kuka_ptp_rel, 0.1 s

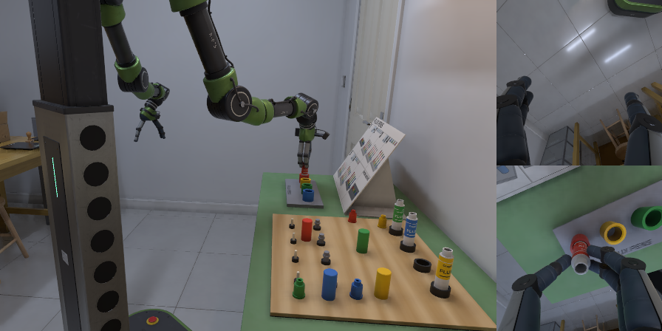R joints 3 18 74 19 -57 149, 642 -222 94, -1 -1 -100, -93 -38 2, 20, tips 0 -19 145, 12 19 147, -12 17 147. L joints 41 32 53 -28 -115 -46, 442 593 98, 0 0 -100, -100 0 0, 126, tips 0 75 145, 12 -74 147, -12 -74 147. Torso joints 765. Base. Camera -451 -983 433, 69 68 -26, 70 -71 2

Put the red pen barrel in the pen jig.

R: PTP_REL {A1 -0.01, A2 -0.03, A3 0.33, A4 -0.07, A5 -0.28, A6 0.13}
R: GRIP(29.4)
R: SET_thumb({thumb_x 0.0, thumb_y -4.2, thumb_z 0.0})
R: SET_index({index_x 0.0, index_y 4.0, index_z 0.0})
R: SET_middle({middle_x 0.0, middle_y 4.3, middle_z 0.0})
